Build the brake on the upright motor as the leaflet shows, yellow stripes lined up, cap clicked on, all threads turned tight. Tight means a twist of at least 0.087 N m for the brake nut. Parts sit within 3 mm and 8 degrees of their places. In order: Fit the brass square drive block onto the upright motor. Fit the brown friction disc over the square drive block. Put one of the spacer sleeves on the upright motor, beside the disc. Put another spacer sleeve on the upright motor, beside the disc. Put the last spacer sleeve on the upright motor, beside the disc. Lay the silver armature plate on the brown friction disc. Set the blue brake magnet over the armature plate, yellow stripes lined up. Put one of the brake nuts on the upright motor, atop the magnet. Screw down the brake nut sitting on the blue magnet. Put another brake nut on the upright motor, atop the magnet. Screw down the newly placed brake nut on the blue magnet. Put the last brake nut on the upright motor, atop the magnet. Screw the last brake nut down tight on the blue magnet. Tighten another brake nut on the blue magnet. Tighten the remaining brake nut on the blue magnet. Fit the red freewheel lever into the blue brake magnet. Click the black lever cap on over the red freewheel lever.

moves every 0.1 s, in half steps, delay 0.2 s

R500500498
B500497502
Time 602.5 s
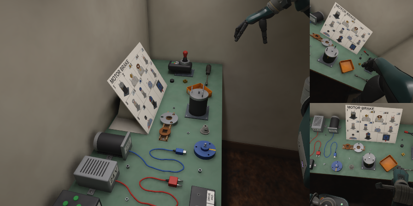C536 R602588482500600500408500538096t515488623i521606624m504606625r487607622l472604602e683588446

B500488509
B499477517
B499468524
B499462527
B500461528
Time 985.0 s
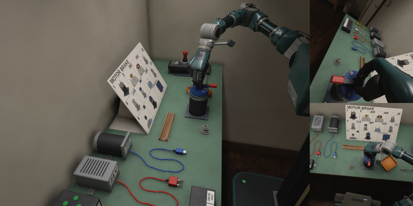C536 R544626461500600500442500418018t515529625i524563625m507562625r490543556l478542551e616576538

Rt500498500i500502500m500502500
Rt500495499i500506499m500507499r500499501l500499501
Rt500494500i500508500m500509500r500499502l501497503
Ri500506500m500507500r500498506l501498505
Rt500498500r500499504l501499503
R502496498l500501504
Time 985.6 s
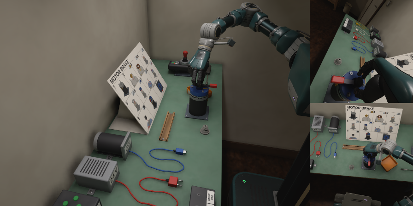C536 R545626461500600500442500418033t515522624i524571625m506571625r490542557l478540552e616576538

R502482498r500498503l500499504
R502464498r500498504
R504446497l501499503
R510436498r500500502e509474494
R526434498r500501501
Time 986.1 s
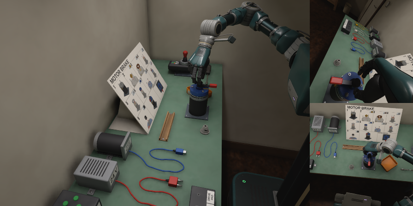C536 R545623461500600500442500418035t515522624i524572625m506572625r490539563l478539558e616575537

R544438499r500501501
R559454501r500501501
R563472502
R557486501
R551492500
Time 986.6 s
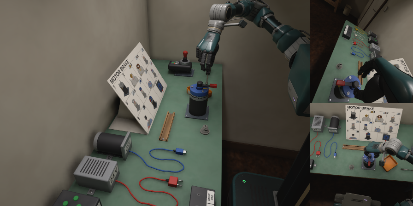C536 R554607461500600500443499418035t515522624i524572625m506572625r490540566l479539560e622570538

R540496500
R530496499
R518498497
R508500497e508496501
hold
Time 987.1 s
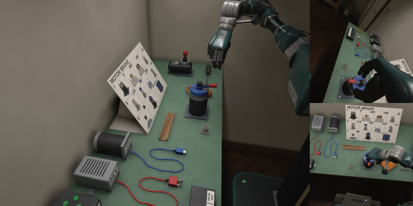C536 R565605462500600499443499418035t515522624i524572625m506572625r490540566l479539560e631572542

hold
hold
hold
hold
hold
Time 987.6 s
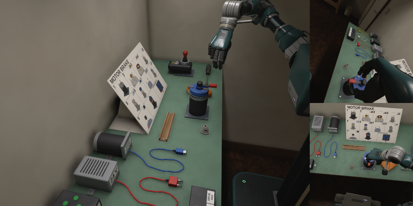C536 R566605462500600499443500418035t515522624i524572625m506572625r490540566l479539560e631571542

hold
hold
hold
hold
hold
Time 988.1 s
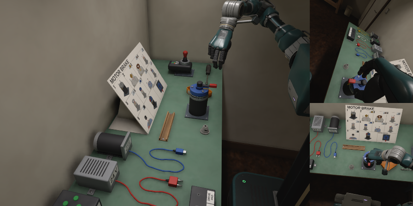C536 R565605462500600499443500418035t515522624i524572625m506572625r490540566l479539560e631571542

done
